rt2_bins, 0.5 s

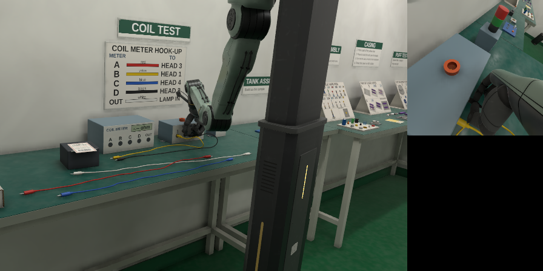R 556 -338 34, 19 34 -92, -18 -91 -38, 0, tips 23 43 128, 26 66 130, 8 54 76, -14 51 67. Base. Camera -567 1073 510, 57 -78 -25, -79 -60 8

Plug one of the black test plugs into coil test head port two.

0 135 127 129 128 128 128 255 128 128 128 128 128 128 128 128 128 128 128 128 128 128 128
